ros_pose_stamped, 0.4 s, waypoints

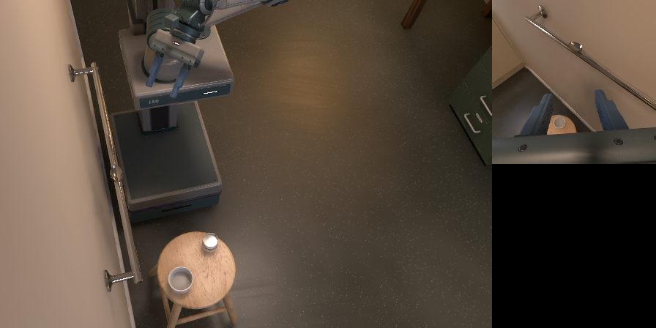R 448 -90 1297, 59 -52 -62, -67 -75 -1, 53. Camera 1158 -227 2233, -43 25 -87, 29 95 13
pose: {position: {x: 0.4485, y: -0.0897, z: 1.2966}, orientation: {x: 0.840, y: -0.322, z: 0.409, w: 0.153}}
gripper: {position: 0.0528}

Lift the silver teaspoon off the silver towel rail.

pose: {position: {x: 0.4835, y: -0.1266, z: 1.2711}, orientation: {x: 0.884, y: -0.114, z: 0.452, w: 0.049}}
gripper: {position: 0.0358}
